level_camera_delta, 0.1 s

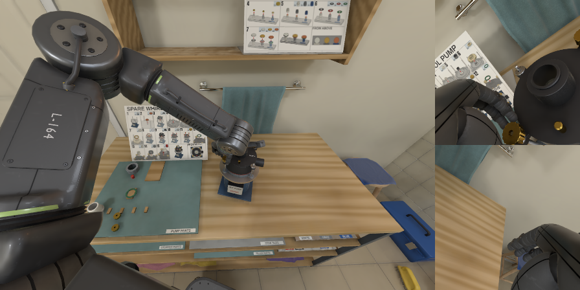R 478 232 146, 0 100 0, 31 0 95, 81, tips 13 -10 103, 18 89 104, 3 90 105, -11 90 102, -24 88 86. L 28 389 360, 0 100 0, 27 0 -96, 25, tips 13 -21 105, 20 -58 105, 5 -58 106, -8 -34 56, -18 -33 50. Base. Head 18 42. Camera 614, 0 67 74, 100 0 0

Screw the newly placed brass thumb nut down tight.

R500500500 L500500500500500500495t500496500i500504500m500505500r500500500l500500500 B500500500
